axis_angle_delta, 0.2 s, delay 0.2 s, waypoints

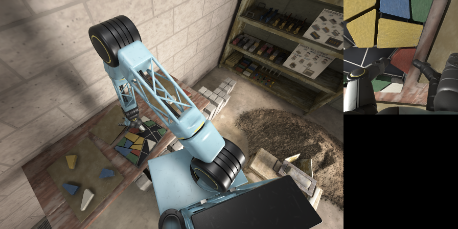R 541 293 44, 8 8 -99, 68 73 11, 64, tips 0 -44 175, 30 122 160, 0 43 178, -30 123 158. Base. Camera 5 182 1024, 49 -17 -85, -32 -95 0

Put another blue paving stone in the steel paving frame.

position: -1.7 1.6 5.3; rotation: -0.03 0.01 -1.00 10.6; gripper: 9.6; thumb: 0.0 -1.7 0.0; index: 0.0 0.3 -0.3; middle: 0.0 1.7 0.0; ring: 0.0 0.1 -0.1
base: 0.0 0.0 0.0
